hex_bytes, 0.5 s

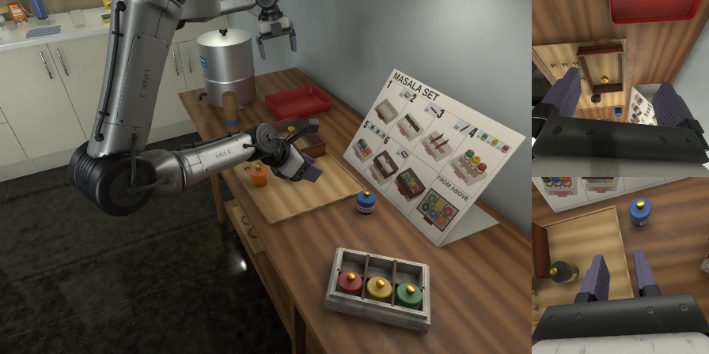R 78 544 726, 71 65 26, 34 1 -94, 34. L 16 420 1223, 14 99 -9, 97 -12 19, 94. Base. Camera 689, -4 61 79, 100 6 0

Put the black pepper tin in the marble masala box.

84C2338C0A7D8135CBA41800800800800800800000800800800
